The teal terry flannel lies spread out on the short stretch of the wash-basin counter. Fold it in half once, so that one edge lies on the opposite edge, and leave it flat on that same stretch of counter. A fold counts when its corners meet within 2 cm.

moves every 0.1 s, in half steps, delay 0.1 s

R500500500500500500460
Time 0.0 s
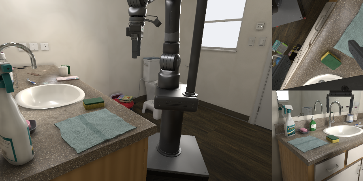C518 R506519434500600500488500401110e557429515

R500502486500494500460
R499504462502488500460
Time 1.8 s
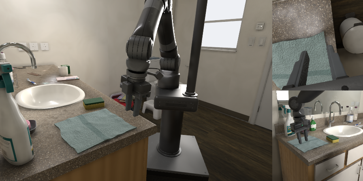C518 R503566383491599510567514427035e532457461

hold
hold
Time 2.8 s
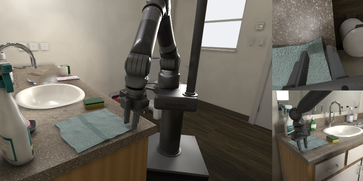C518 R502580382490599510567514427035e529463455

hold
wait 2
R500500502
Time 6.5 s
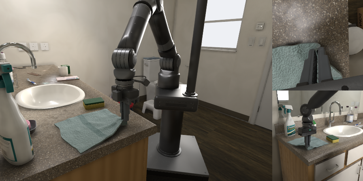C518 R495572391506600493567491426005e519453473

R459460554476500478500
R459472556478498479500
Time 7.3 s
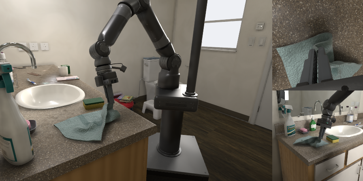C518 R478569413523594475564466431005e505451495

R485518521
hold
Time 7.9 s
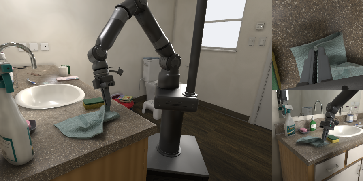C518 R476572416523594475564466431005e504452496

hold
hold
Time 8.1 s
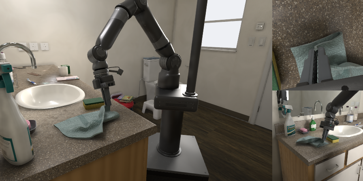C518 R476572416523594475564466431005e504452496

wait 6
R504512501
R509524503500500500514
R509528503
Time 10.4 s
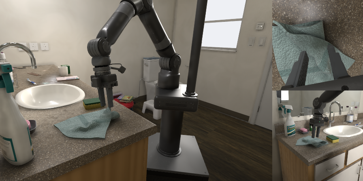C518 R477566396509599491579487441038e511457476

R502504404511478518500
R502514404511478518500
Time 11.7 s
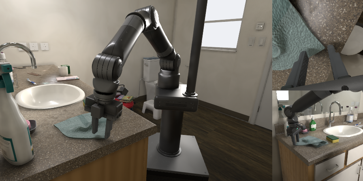C518 R478578367487599505593514465038e515477450

R510514500500500500497
R510516500
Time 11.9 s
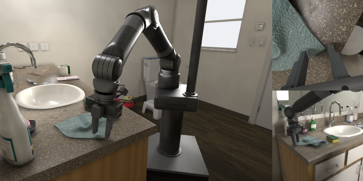C518 R478579367487599505593514465038e516477450

R504514501
hold
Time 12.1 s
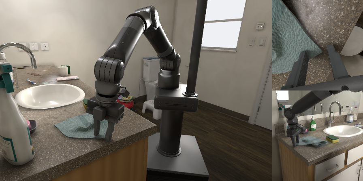C518 R479581367487599505593514465035e516478449

R500506500500500500492
hold
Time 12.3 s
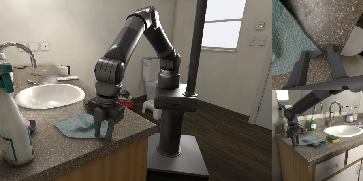C518 R479581367487599505593514465031e516478449

R494504503500500502492
R492504503
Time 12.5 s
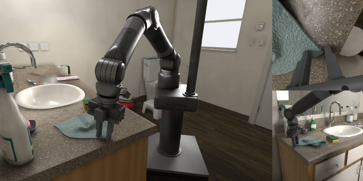C518 R480581367487599505593513465023e516478449

R491502506500500500490
R487502506500502500490
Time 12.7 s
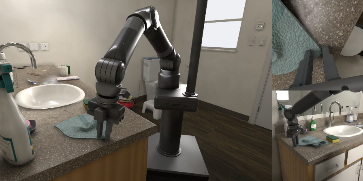C518 R479581367487599505593514465015e516478450

R489500504500500500497
R489500504
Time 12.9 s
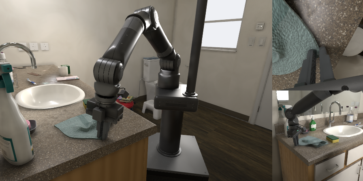C518 R478581368487599505592514464006e515478450

R487500506500500500503
hold
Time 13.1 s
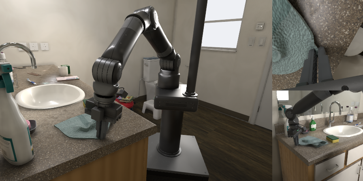C518 R476581368487599505593514465006e514478450

hold
R500500500500500500495
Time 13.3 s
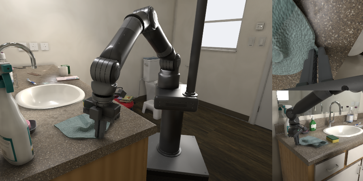C518 R476581369487599505593514465006e514478450

hold
hold
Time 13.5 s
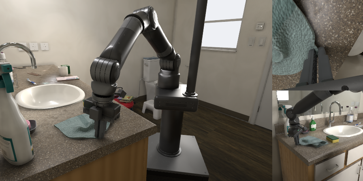C518 R476581368487599505592514465007e514478450

hold
hold
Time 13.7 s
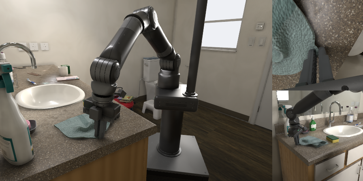C518 R476581369487599505592514465003e514478450

hold
R500498500500500498500
R494486503494502489500
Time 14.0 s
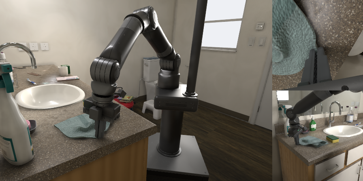C518 R476581369487599505593514465002e514478451

R487470508486506478500
R469450518477508475500
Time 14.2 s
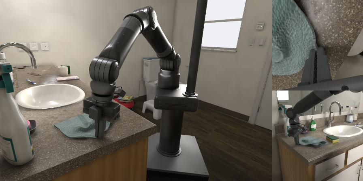C518 R475579369492600502593508463002e511477454

R453436524472508478500
R440432529468508479500
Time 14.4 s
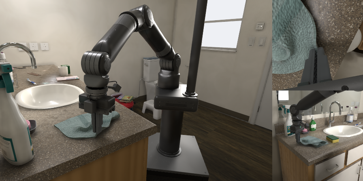C518 R471574371500600494592497460002e506473461

R434436532468510479500
R428450531470510479500
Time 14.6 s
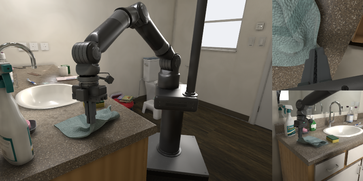C518 R465567374507598483590486459002e500470470

R424464531472510480500
R420486532472510480500
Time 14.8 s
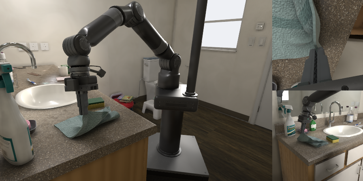C518 R458562377513595473587476457002e494470477

R420502532470510479500
R424524529470510479500
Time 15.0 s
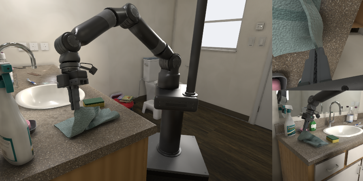C518 R449561380518591463584466457002e487474483

R431540526472510478500
R441550520477510482500
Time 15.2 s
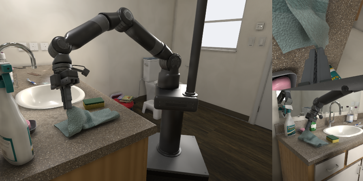C518 R441564383523585453579455458002e480480489

R450552519483510487500
R471536511491508493500
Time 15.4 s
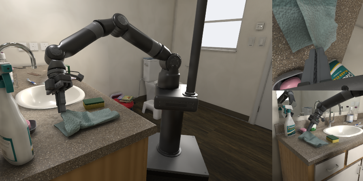C518 R435569385527580446575447459002e475486492

hold
hold
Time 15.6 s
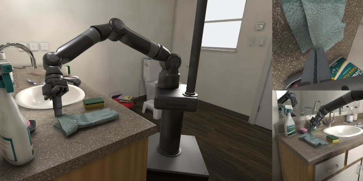C518 R433572386527578443572445459002e474488493

hold
hold
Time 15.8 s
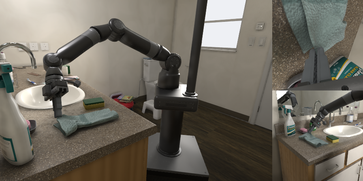C518 R433572386526578443573445459002e474487493

R492502503500498498500
R485504507
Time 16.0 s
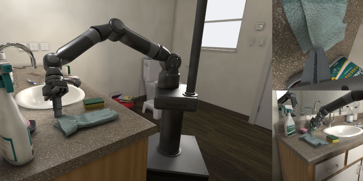C518 R433572386527578443573445459002e474488493

R481508507
R485508507
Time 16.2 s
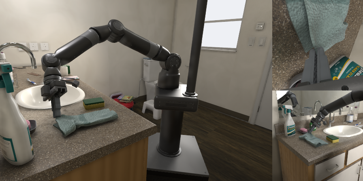C518 R431573387528578443573445459002e473490493

R491506506
hold
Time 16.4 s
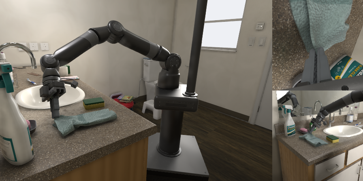C518 R429574388528578443573445459002e472491493

hold
hold
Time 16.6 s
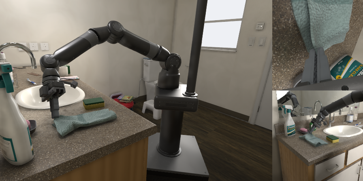C518 R429574388528578443573445459002e472491493

hold
hold
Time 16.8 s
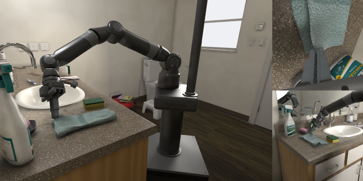C518 R429574388528578443573445459002e472490493

hold
R501504496498500500524
R503508493
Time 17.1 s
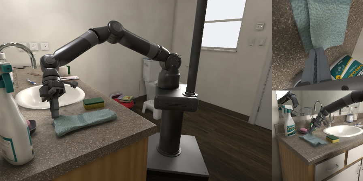C518 R429574387527578443573445459002e472491493

R503508493
hold
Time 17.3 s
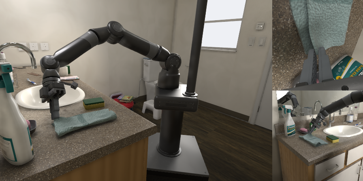C518 R430575387527577443573444460016e472491493

R500500502
R495494507502500500509
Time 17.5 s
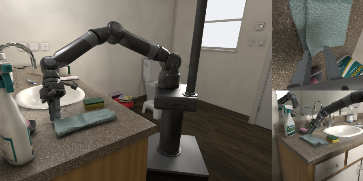C518 R430575387527577443573444460026e472491493

R486480515507500505500
R482466523512500510540
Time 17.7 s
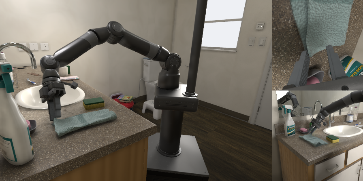C518 R429574388527579444573446459034e473490493

R496452525518502513540
R514448524523504514538
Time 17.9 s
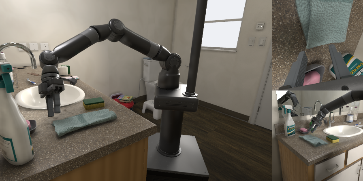C518 R427569391523583449575452455051e476485492

R533446527527506516500
R539450538529508515500
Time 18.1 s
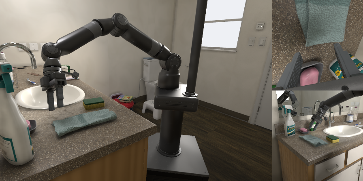C518 R430564393517588456577460450069e481477491

R544454545529508515500
R545460549529506513500
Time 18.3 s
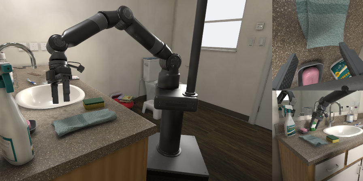C518 R435559398511593465577470444080e489468490

R547464551529506513500
R545468551529506513500
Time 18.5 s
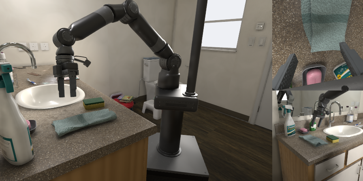C518 R440555403506596474577479440080e496461490

R538476544524504512500
R528484532518504509500
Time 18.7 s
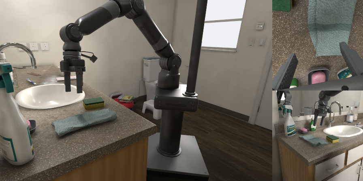C518 R444553408501598483577488437080e502455490

R515492518511502504500
hold
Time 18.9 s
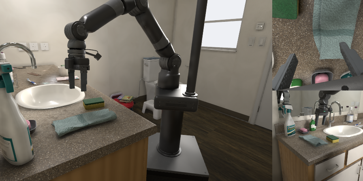C518 R446551410498599487576493436080e505453490

hold
hold
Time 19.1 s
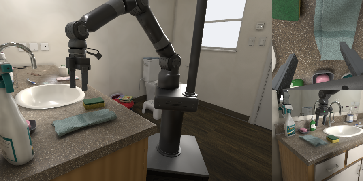C518 R446552410498599487576493436080e505453489

R519500505500504500460
R541502511502508498460
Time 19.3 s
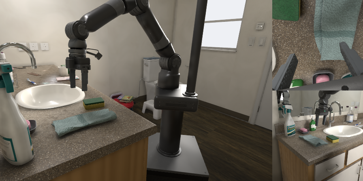C518 R447552410498599487576493435080e506453490

R562506518504512497460
R573516524505516495500
